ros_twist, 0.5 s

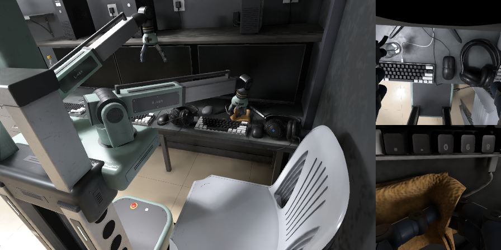R 639 -536 776, 17 20 -97, -3 98 19, 1, tips 0 -8 140, 12 10 143, -12 10 143. L 635 -44 1111, 0 0 -100, 0 -100 0, 126, tips 0 75 145, 12 -74 147, -12 -74 147. Camera -469 -697 1433, 77 34 -54, 34 -93 -9

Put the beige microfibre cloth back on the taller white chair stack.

right_twist: {linear: {x: 0.000, y: -0.012, z: 0.009}, angular: {x: -0.11, y: 0.07, z: -0.02}}
right_gripper: {position: 0.000}
right_thumb: {thumb_x: 0.000, thumb_y: 0.008, thumb_z: -0.002}
right_index: {index_x: 0.000, index_y: -0.010, index_z: -0.001}
right_middle: {middle_x: 0.000, middle_y: -0.010, middle_z: -0.001}
left_twist: {linear: {x: 0.000, y: 0.000, z: 0.000}, angular: {x: 0.00, y: 0.00, z: 0.00}}
left_gripper: {position: 0.126}
left_thumb: {thumb_x: 0.000, thumb_y: 0.000, thumb_z: 0.000}
left_index: {index_x: 0.000, index_y: 0.000, index_z: 0.000}
left_middle: {middle_x: 0.000, middle_y: 0.000, middle_z: 0.000}
